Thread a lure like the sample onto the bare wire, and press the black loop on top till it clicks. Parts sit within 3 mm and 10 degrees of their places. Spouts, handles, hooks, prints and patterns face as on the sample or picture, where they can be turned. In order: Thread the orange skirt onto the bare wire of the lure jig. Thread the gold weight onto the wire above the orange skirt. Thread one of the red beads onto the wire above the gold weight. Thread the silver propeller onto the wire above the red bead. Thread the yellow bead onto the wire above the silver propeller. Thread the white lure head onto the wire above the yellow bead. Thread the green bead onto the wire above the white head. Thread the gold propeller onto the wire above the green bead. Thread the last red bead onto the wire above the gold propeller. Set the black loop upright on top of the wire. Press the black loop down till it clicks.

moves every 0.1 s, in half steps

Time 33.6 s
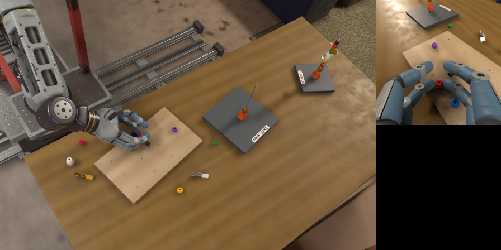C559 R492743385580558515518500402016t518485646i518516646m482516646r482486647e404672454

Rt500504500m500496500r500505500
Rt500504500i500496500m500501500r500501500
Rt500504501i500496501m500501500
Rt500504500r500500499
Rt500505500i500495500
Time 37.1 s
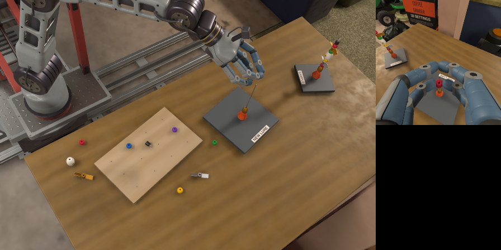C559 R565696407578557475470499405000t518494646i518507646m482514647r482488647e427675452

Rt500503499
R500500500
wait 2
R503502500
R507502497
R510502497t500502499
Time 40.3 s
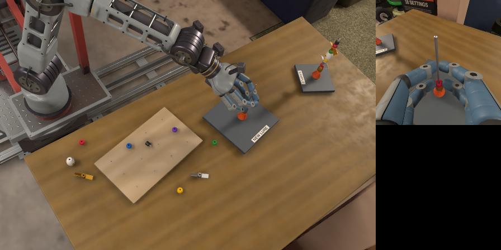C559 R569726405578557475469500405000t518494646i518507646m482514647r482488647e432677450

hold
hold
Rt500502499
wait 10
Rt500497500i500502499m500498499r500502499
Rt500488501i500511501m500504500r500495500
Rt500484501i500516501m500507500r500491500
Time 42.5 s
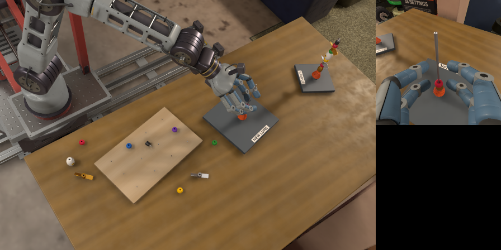C559 R569727405578557475469500405029t518477647i518522647m482522647r482478647e432677450

R478482506
R455478512
R434482506
R432498475500498500500
R442518436500498500500
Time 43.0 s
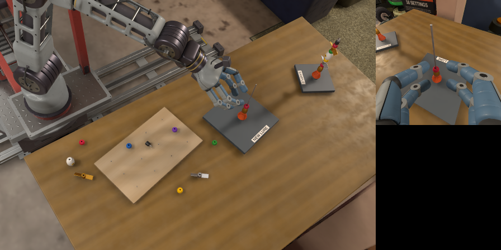C559 R559723407578557475469500405027t518478647i518521647m482522647r482478647e421674453

R451532408500498497500
R453536397500496497500
R457538392500496497500
R460538392498496496500
R460538392
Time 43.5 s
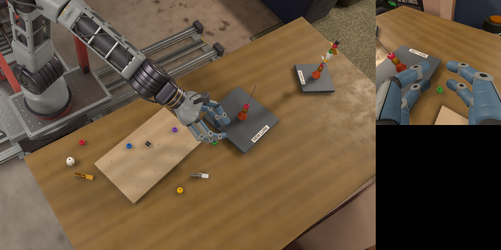C559 R546732381580555477472501404027t518478647i518521647m482522647r482478647e420674447

R460538395497498498500
R464534403498498499500
R469530416500496497500
R477522439
R485512462
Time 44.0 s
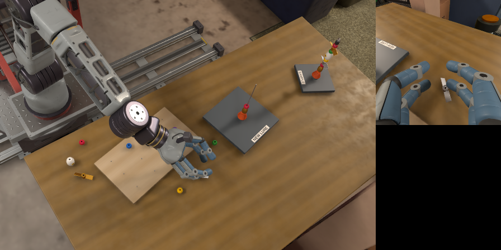C559 R537740359582553479475501403027t518478647i518521647m482522647r482478647e423677437

R493506485
hold
R500500500
hold
Rt500501500i500499500
R500506500t500505500i500496500m500496500r500504500
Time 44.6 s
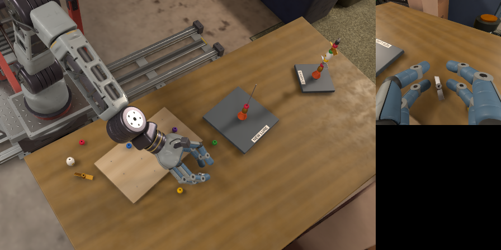C559 R536740357582553479475500403026t518479647i518521647m482522647r482478647e424677436

R500514500t500506500i500494500m500495500r500505500
R501522498t500506500i500494500m500495500r500505500
R501524498t500506500i500494500m500495500r500505500
R500518500t500506500i500494500m500495500r500505500
R500508500t500506500i500494500m500495500r500505500
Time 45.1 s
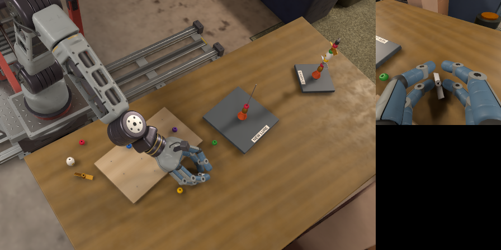C559 R536745357582553479475500403007t518489647i518512647m482514647r482486647e425677435

R500502500t500506500i500494500m500495500r500505500
Rt500506500i500494500m500495500r500505500
Rt500501499i500498499m500498499r500502499
Rt500503498i500494497m500493497r500507497
Rt500507496i500489494m500487494r500512494
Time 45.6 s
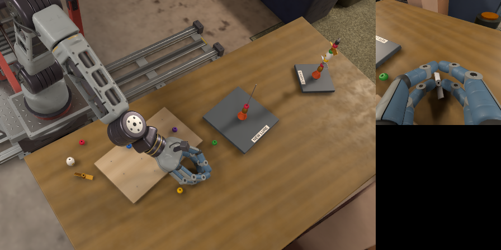C559 R536745357582553479475500403000t518494646i518507646m482512647r482488647e425678435

Rt500510495i500485492m500483492r500517492
Rt500503499i500496498m500493498r500507498
Rt500501499i500498499m500495498r500505498
hold
Rt500501499r500505498
hold
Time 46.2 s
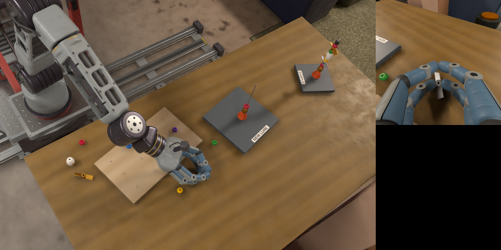C559 R536745357582553479475500403000t518493646i518507646m482512647r482488646e425678435

R500496500
R500486500t500502499i500497499
R502470501
R506446509498494499500
R512424521498488499500
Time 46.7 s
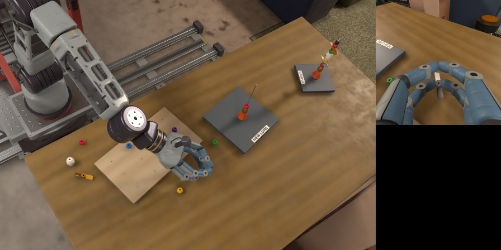C559 R537737358583553481477500403000t518493646i518507646m482512647r482488646e424677436

R520406537500480500500
R528398547500472500500
R531396552500468500500
R533398553500468500500
R533402556501468498500
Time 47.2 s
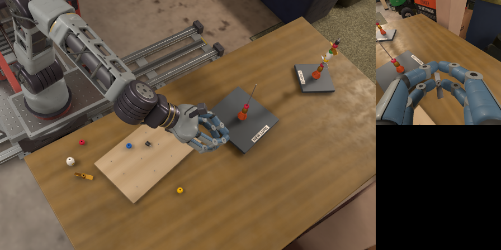C559 R544712370584553500501500400000t518493646i518507646m482512647r482488646e424677437

R533408556501468498500
R532420558501466498500
R535436560500464500500
R536456563501462498500
R539474565501462498500
